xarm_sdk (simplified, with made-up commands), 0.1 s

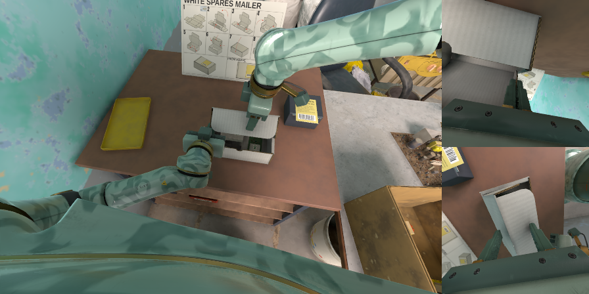R 475 9 180, 12 9 -99, -99 -2 -12, 58. L 465 128 106, 92 4 -40, -5 100 0, 2. Base. Head 13 59. Camera 123 16 583, 50 12 -86, 23 -97 0
right.set_servo_cartesian([475.0, 9.3, 180.0, -172.9, 5.1, -88.1])
right.set_gripper_position(451)
left.set_servo_cartesian([464.9, 128.1, 105.9, 179.8, 66.7, -177.5])
left.set_gripper_position(18)
base.move(0.0, 0.0, 0.0)
head.move(13.5, 59.1)

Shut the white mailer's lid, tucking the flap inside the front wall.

right.set_servo_cartesian([475.2, 9.2, 179.7, -172.9, 5.2, -88.1])
left.set_servo_cartesian([464.6, 127.9, 105.4, 181.0, 66.7, -176.3])
left.set_gripper_position(141)
